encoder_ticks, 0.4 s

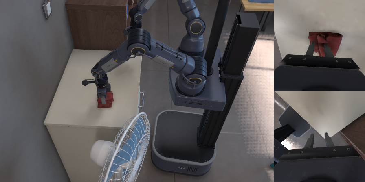R joints -3 30 8 114 -34 47 -21, 409 -160 355, -1 0 -100, 84 -54 0, 36. L joints 4 51 -3 87 -26 43 25, 529 239 257, 0 0 -100, 19 -98 0, 32. Torso joints 539. Base. Camera 195 1142 1323, 11 -68 -73, -99 -16 0
2011,2386,2143,3340,1661,2578,1812,36,2089,2628,2011,3041,1754,2535,2331,32,539,0,0,2048

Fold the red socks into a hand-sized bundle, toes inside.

2011,2385,2143,3341,1661,2579,1812,36,2104,2613,2006,3049,1750,2536,2315,36,538,0,0,2048
